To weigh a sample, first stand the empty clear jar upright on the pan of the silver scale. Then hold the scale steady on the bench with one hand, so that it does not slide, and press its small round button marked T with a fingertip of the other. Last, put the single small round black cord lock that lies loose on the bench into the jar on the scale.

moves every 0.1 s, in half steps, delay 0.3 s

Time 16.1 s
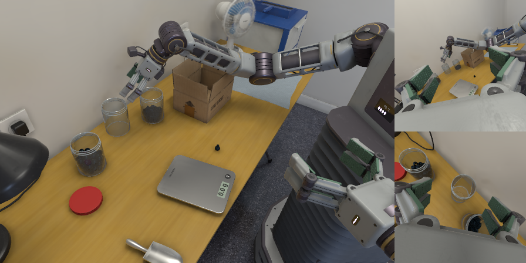C542 R447638444439579499503504600112e569630481 L558587329463507593593503536112e646658278

R490512503502506496500e487476485
hold
R502496498
hold
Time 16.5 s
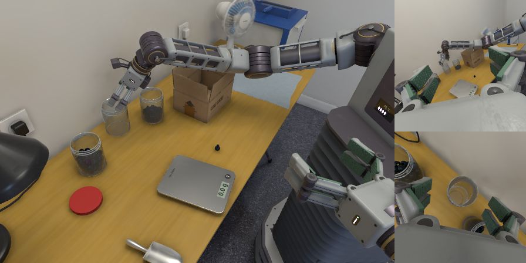C542 R441645444445583507512500599112e564622477 L558587329464507593593503536112e646658278

R502500500
R496512504500502500500e495490493
R487526507500506500500e491482491
R477542512500510500500e489474485
R473552513500510500500e489480471
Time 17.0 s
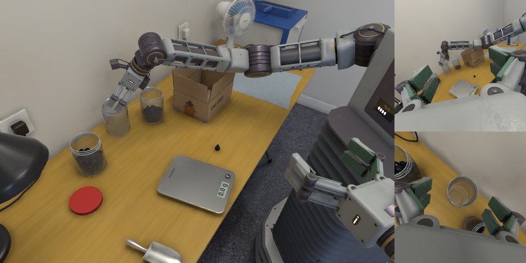C542 R441645444445583507512500599112e564622477 L558587329464507593593503536112e646658278

R477554512500508502500e489486471
R483550506e491490473 L502498500
R489538505
R494528501
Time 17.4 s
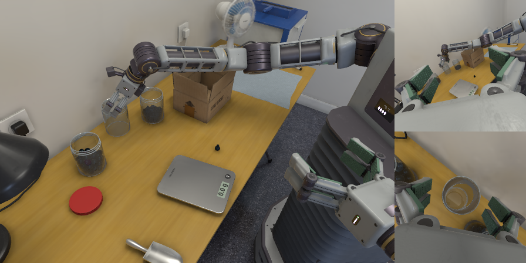C542 R436654446445583510518500598112e562618474 L558587329463507593593503536112e646658278

R500516500
hold
hold
R504496502500500500473
